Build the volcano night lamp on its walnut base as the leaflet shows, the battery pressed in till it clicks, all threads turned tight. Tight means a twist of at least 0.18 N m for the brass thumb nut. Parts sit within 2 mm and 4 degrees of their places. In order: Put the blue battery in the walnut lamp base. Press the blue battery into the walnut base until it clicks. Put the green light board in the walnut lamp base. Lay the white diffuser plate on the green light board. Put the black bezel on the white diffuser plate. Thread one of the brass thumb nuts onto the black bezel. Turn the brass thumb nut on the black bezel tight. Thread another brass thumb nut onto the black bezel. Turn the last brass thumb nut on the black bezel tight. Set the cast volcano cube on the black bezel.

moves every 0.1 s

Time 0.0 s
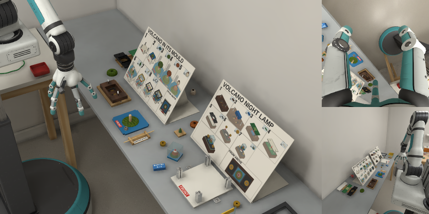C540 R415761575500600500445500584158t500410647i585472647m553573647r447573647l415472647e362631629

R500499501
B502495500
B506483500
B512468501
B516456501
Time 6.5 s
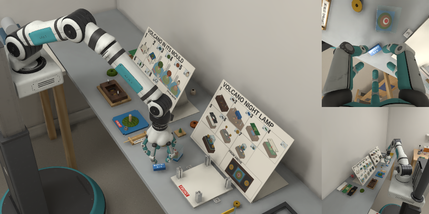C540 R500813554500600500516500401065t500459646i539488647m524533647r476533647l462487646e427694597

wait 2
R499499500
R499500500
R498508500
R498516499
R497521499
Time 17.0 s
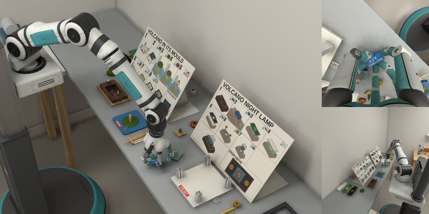C540 R497825559500600500475500597019t500478647i530491646m508513645r492513645l469490646e429697598

R492462518500511500500
R487466533501514500500m498489494r502489494
R481472546500515500500
R478477552500515500500
R478480554500516500500m499490495r501490495l515502494
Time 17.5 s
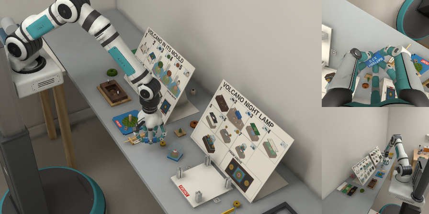C540 R489809577501600499499501600019t500478647i530490646m508513645r492513645l469490646e421678610

R478484554501516500500
R478487554501516500500
R477490555501516501500
R477492556501516501500
R477495556501516500500i485502494m500490496r500490496l515503494
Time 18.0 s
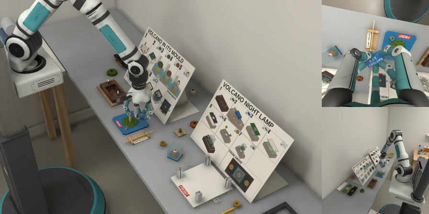C540 R478803607500600500529500596019t500478647i530490646m508513645r492513645l469490646e411665624

R478498556501515500500
R477499556501515500500
R477499556501516500500
R477499555501516500500
R478500555501516500500
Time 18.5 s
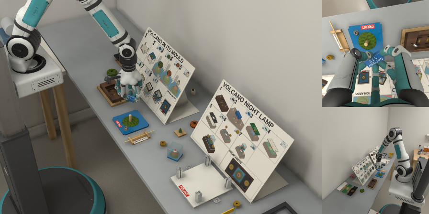C540 R466803636501600500555500583019t500478647i530490646m509513645r491513645l469490646e404659637

R478500556501516500500t500513493m501490496r499490496
R477501556501516501500
R478504555501516500500
R479508553501515500500
R481513547501514500500
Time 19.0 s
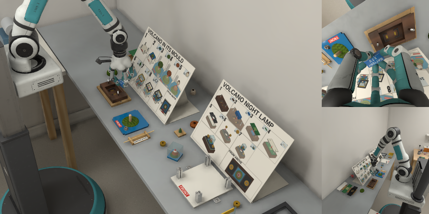C540 R455805666501600499577500564019t500478646i530490646m509513645r491513645l469490646e400658650

R484516540501513500500
R488515530501510500500
R492512521501507500500m501491497l516502494
R495507511
R498502503
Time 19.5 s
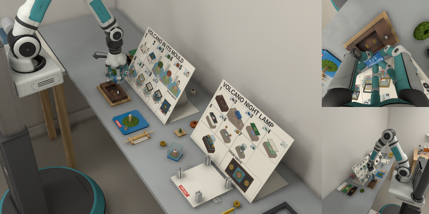C540 R449812681501600499586500550019t500478646i530490646m509513646r491513645l469490646e402661658

hold
hold
Ri484502493
Rr498491496
R501500498
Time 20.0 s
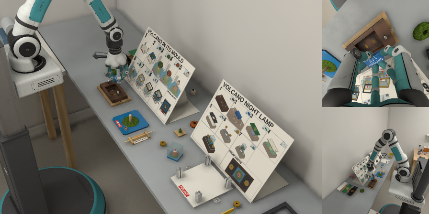C540 R449812681501600500586499551020t500478646i530490646m509513646r491513645l469490646e402661658

hold
hold
hold
R494505496501501501500
R489512492
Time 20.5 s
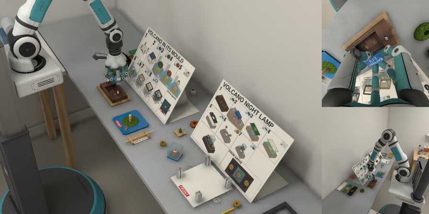C540 R448814680500600501587500550020t500478646i530490646m509513646r491513645l469490646e403662658

R487519491t500513493i485501494r499491497l516501493
R489521492
R493518495
R497513497
R499509499
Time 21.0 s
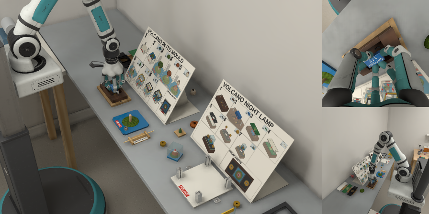C540 R444823678500600501587500550020t500478646i530490646m509513646r491513646l469490646e409666661

R499505499
R499503499
hold
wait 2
R500500499
R500501499
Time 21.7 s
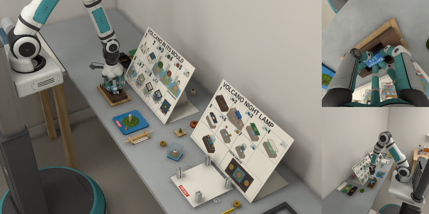C540 R444825678500600501587500550020t500478646i530490646m509513646r491513646l469490646e411667661

R500502499
hold
R499501499
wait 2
R499500499t500510495i488501496m500495498r500495498l512500496
R499499499t500504499i496500499m500498500r500498500l504500499
R499495499t500499500i501500500m501500500r499500500l499500500
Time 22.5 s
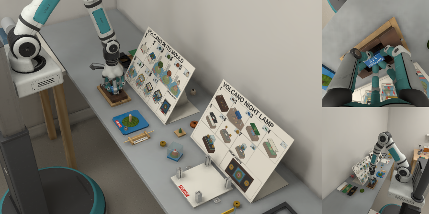C540 R444825678500600501587500550020t500478647i530490646m509514646r491513646l469490646e411668661

R499491499m501500500r499500500
R499492499500500499500t500499499m501500499r499500499
Ri500500499m501501500r499501500l500499500
R500499499t500498500i502499500m503503500r497503500l498499500
Rt500492500i507497500m506507500r494507500l493497500
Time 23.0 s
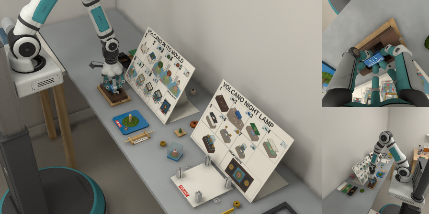C540 R444823678501600500587499550025t500475646i532490646m510515646r490515646l467489646e409666661

Rt500490500i510496500m509512500r491512500l490496500
Ri507498501m509511501r492511501l493497501
Ri502499501r494508501l497499501
R499498499t500503500i498501500m499498500r501498500l502501500
R498495499t500507500i494502500m495493500r505493500l506502500
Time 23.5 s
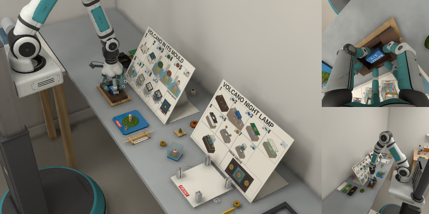C540 R444823677501600500587499550050t500466646i540487647m519526647r481527646l459486647e409666661

R497493499500500501500t500510500i492503500m493490500r507491500l509503500
R497494499t500510500i490503500m493490500r507491500l510503500
Rt500511500i489504500m493490500r506491500l511504500
Rt500511500i489504500m497495500r503495500l511504500
Rt500505500i489504500m497496500r503495500l511504500
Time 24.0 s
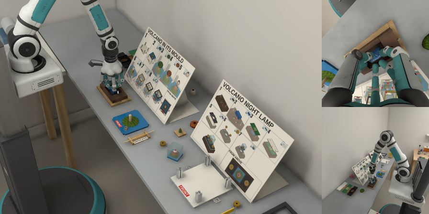C540 R443821677500600500587500550019t500482647i526492647m510513647r490514647l473491647e407664660

Rt500504500i489504500l511504500
Ri494502500l511503500
Ri494502499m499499499l506502499
Rt500502499m498498498r501498498
Rt500499500i497501500m500500499r500500499l502501500
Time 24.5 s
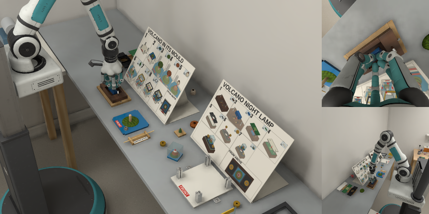C540 R443821677500600500587500550012t500486647i516495647m508511647r492511647l485495647e407664660

Rt500499500i498500500m500501500
Rr500501501l501500500
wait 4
R500500499
R500501499
R500502499
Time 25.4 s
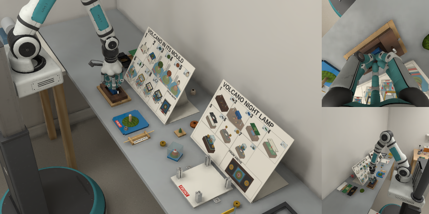C540 R443821677500600500587500550012t500486647i513495647m508511646r492511647l486495647e408665660

hold
hold
hold
R499502499
R500505499500501500500
R501504498500507500500
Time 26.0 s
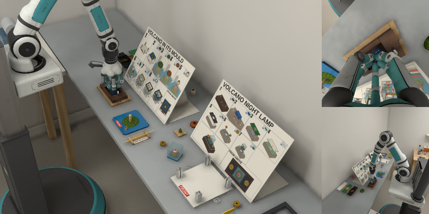C540 R443822677500600500587500549012t500486646i513495646m508511646r492511647l487495646e409666661

R502502498500512500500
R504502498500509500500
R505502497r499500500
R504502497
R503501497i501501500
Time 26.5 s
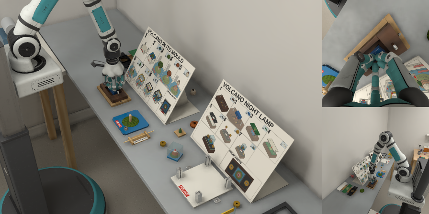C540 R445823677499600500592501539012t500486646i513495646m508511646r492511647l487495646e410666660

hold
hold
R497501499t500500501i501501501
R494501500
R494500501
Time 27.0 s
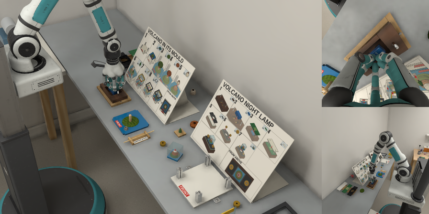C540 R445823676500600500592500539011t500488646i512497646m508512646r492511647l487496646e410666660

R496501501i502498501
R497501501
R496501501t500497501
R495501500
R495501498t500496502i503497502
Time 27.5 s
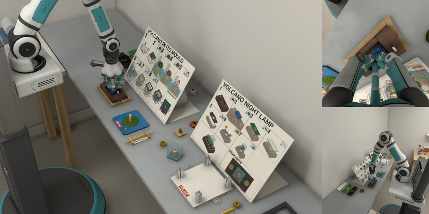C540 R444823677500600500592500539011t500488646i512497646m508512646r492511647l487496646e409666661

R497501496
R498501496t500495502
R499501496
R500501497t500496502i503496502
R500501499i503496502
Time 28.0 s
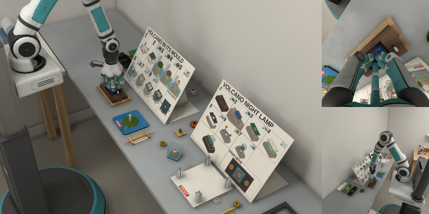C540 R444823676500600500592500539012t500485647i513496646m508512646r492511647l487496646e409666660

R499502500
R499502500i503497502
hold
hold
R498504500
R498506500t500499501i504498502
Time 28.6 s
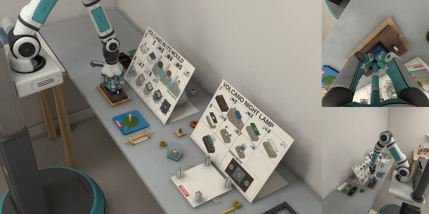C540 R444823677499600500592501539013t500485647i513495646m508512646r492511647l487496646e409666660

R499508500
R499510500t500498501
R500512500
R500514500i504496503
R500514500
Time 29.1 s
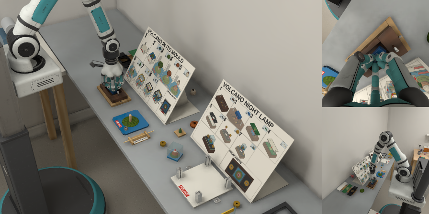C540 R444823676499600500592501540012t500487646i513497645m508512646r492511647l487496646e410666660

Ri504495504m501499500
Rt500496503
Rt500497502i504496503m500498499r501499499l501500499
R500512501t500498501i502497501m498496498r502497498l503501498
R500506501t500493502i507496502m502502500r498503500l497499500
R500499501t500483502i517493502m509511500r491513501l485495501
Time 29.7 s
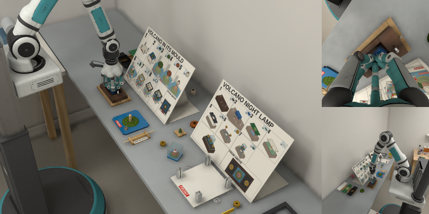C540 R444823676499600500592501540011t500487645i512497645m508512646r492510645l487496645e410666660

R500494500t500478501i524492502m513518500r486520501l477493501
R498490499t500479501i522493501m512516500
R499491499t500489500i514496500r492510500
R499495499i506498500l495498500
R500498499t500499500i501500500
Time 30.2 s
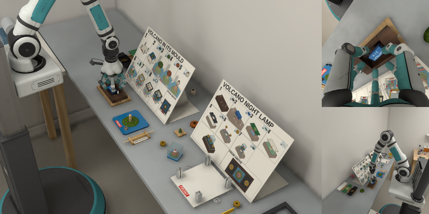C540 R444820677499600500592500539059t500462646i537488646m522530646r478530646l465489646e407664659

hold
hold
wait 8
R496501501t500503500i498501500m498498500r502498500l503501500
R493503504500500499500t500507500i494502500m496495500r504495500l506502500
R494503503t500509500i492503500m494492500r506492500l509503500
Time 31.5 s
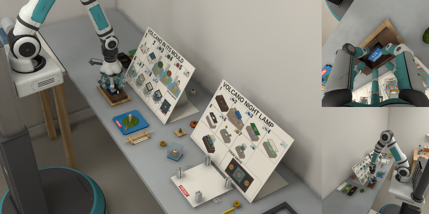C540 R443821678500600500592500539055t500465646i534489646m521529646r479529646l467489646e407664660

Rt500510500i490503500m494491500r507491500l511504500
Rt500511500i489503500m493491500r507491500l511504500
Rt500511500i489503500m493490500r507491500l511504500
Rt500511500i489504500m493490500r507490500l511503500
Rt500505500i495502500m497496500r503495500l506502500
